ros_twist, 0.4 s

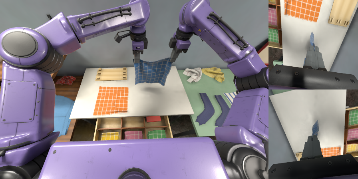R 523 -231 410, 0 0 -100, -100 -1 0, 2. L 522 -29 410, 0 0 -100, 100 1 0, 2. Base. Camera 119 -2 749, 53 -2 -85, -3 -100 0

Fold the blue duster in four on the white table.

right_twist: {linear: {x: 0.064, y: -0.124, z: -0.062}, angular: {x: 0.00, y: -0.34, z: 0.00}}
right_gripper: {position: 0.000}
left_twist: {linear: {x: 0.062, y: -0.110, z: -0.060}, angular: {x: -0.01, y: -0.36, z: 0.01}}
left_gripper: {position: 0.000}
cmd_vel: {linear: {x: 0.000, y: 0.000}, angular: {z: 0.000}}
